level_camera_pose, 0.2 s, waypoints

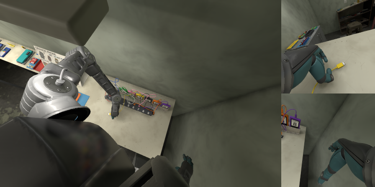R 231 711 -212, -1 100 -1, 80 1 60, 96, tips 15 -12 123, 21 106 124, 4 106 125, -13 107 122. L -247 929 115, -21 98 -3, 0 3 100, 14, tips 17 -26 107, 17 -67 108, 7 -44 74, -10 -40 66. Base. Camera 969, 0 95 31, 100 0 0
R558678197499600499580501560096t500500500i500500500m500500500r500500500 L438732279479598497500503600014t500500500i500500500m500500500r500500500 B500500500

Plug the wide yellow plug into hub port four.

L438736278479598498500503600014
